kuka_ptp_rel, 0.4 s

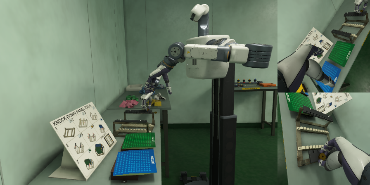R joints 23 72 -64 127 24 -43 46, 389 -241 955, -1 0 -100, 90 44 -1, 18, tips 15 29 124, 24 62 125, 6 63 125, -10 43 56, -22 42 51. L joints 54 77 -51 116 96 -61 -17, 476 294 1174, 0 -1 -100, -64 77 0, 96, tips 15 12 123, 21 -106 124, 4 -106 125, -13 -107 122, -28 -104 102. Torso joints 871. Base. Camera 816 1234 1336, -24 -96 -16, -97 25 -5

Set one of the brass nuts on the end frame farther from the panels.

R: PTP_REL {A1 -5.60, A2 -16.54, A3 5.66, A4 2.00, A5 -15.88, A6 -41.66, A7 36.56}
R: GRIP(3.8)
L: PTP_REL {A1 -0.04, A2 -0.15, A3 -0.07, A4 -0.14, A5 -0.11, A6 0.02, A7 -0.03}
